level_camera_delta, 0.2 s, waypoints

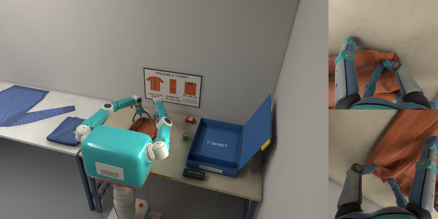R -49 1419 1845, 5 99 13, -95 1 31, 37, tips 0 -26 123, 96 0 109, 0 25 123, -96 0 108. L -212 1435 1887, 13 99 2, -19 0 98, 0, tips 0 6 125, 76 0 122, 0 -6 123, -75 0 122. Base. Camera 1456, 0 58 82, 100 1 0

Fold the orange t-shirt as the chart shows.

R501497500500500500499t500500500i500500500m500500500r499500500 L500500500t500469473i500500500m500537464r499500500
